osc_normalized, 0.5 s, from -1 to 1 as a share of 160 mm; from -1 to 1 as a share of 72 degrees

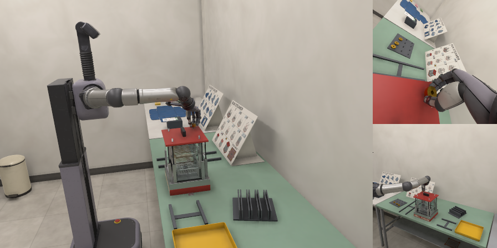R 562 -336 1053, -1 3 -100, 63 77 1, 20, tips 12 23 104, 17 55 106, 3 56 105, -11 49 102. Base. Camera 341 -1776 1503, 13 95 -29, 99 -15 -6

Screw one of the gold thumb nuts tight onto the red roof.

[0.004, 0.000, -0.035, -0.006, 0.002, -0.289, 0.88, 0.000, 0.000, 0.000, 0.000, 0.000, 0.000, 0.000, 0.000, 0.000, 0.000, 0.000, 0.000, 0.000, 0.000, 0.000]
